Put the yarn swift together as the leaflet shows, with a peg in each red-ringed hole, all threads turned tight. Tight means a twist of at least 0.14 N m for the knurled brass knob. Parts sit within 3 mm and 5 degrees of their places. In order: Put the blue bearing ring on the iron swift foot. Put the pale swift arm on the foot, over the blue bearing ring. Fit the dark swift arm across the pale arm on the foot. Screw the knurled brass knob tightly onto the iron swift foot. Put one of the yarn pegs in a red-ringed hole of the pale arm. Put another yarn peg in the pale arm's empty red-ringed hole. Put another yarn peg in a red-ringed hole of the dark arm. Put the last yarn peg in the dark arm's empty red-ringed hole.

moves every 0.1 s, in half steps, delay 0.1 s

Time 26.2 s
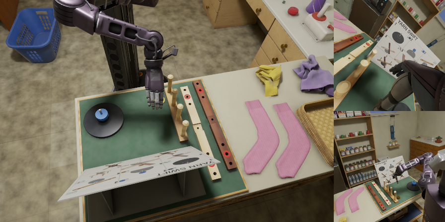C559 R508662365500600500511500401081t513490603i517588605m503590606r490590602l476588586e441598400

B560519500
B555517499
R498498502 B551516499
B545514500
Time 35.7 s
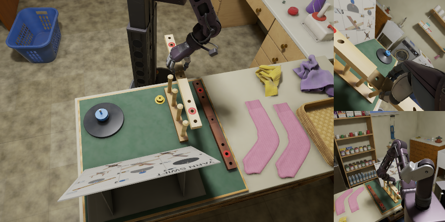C559 R512654391500600500404500473030t513514604i517557605m503557605r489556603l477553592e497557416

B456495501
B469496501
B484498500
hold
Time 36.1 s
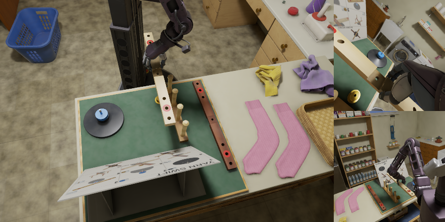C559 R494654392501600500404501473030t513514604i517557605m503557605r489556603l477553592e483557418

hold
hold
hold
hold
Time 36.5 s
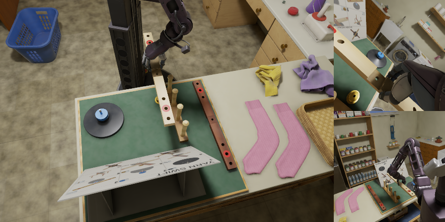C559 R496654392500600500404500473030t513514604i517557605m503557605r489556603l477553592e483557418

Rt498529491r501494498l499500500
hold
hold
R486504495500506500500
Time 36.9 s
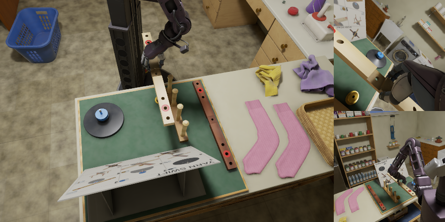C559 R495654392500600500404500473030t512514604i517557605m503557605r490556602l476553592e483557418

R467512485500512500500
R445520474500522500500
R429524465498530500500
R416530459498538500500
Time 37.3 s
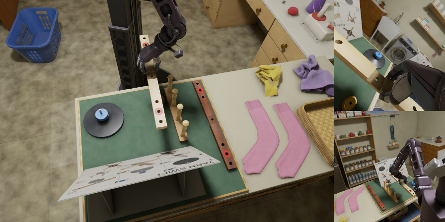C559 R488658388500600501401500483030t512514604i517557605m503557605r490557602l476553592e479560415

R408534452498546500500
R402536448500550502500
R402536446500552502500
R404536448500550502500t501529491r501494498
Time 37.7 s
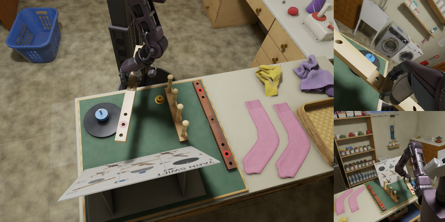C559 R469665378500600501401500515030t512514604i517557605m503557605r490557602l476553592e473568409

R408534450498546502500
R422528459498536502500
R439522468498526500500
R457514476498516500500
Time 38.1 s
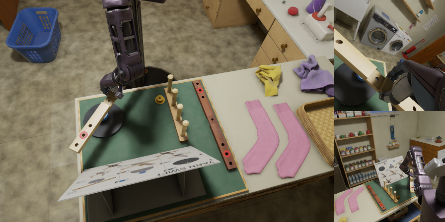C559 R452672368500600501410500543030t512514604i517557605m503557605r490556602l476553592e468578404

R471508485498510502500
R484504493498506502500
hold
hold
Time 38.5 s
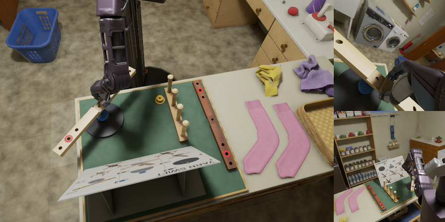C559 R446674365500600500413500549030t512514604i517557605m503557605r490556602l476553592e467582402

hold
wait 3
R504496502
hold
R504498502
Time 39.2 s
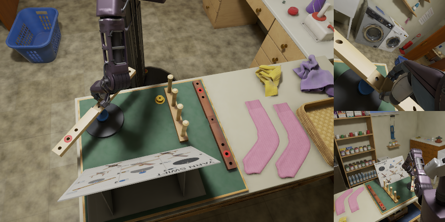C559 R446674365500600500413500549030t512514604i517557605m503557605r490556602l476553592e468582402

hold
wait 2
R498504504500498504500
R496510506498498506500t501529491r500495499
R498512506498498506500
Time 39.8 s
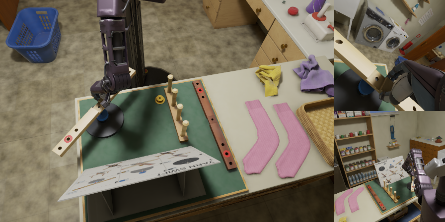C559 R446675366498600499412499548030t512514604i517557605m503557605r490556602l476553592e468582402

R500512504
R502518504
R500524502
R500518502
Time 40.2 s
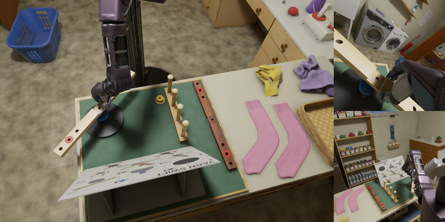C559 R445679366497600499412498548030t513514604i517557605m503557605r490557603l476553592e469585400

hold
hold
hold
R502510502
R502524502
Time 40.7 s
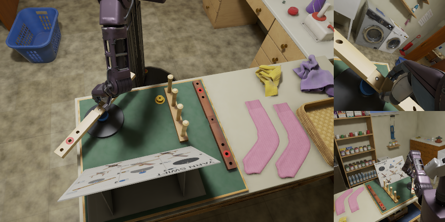C559 R445681366497600499412498548030t513514604i517557605m503557605r490557603l476553592e469586400

R502530502
R502524502
R502514502
hold
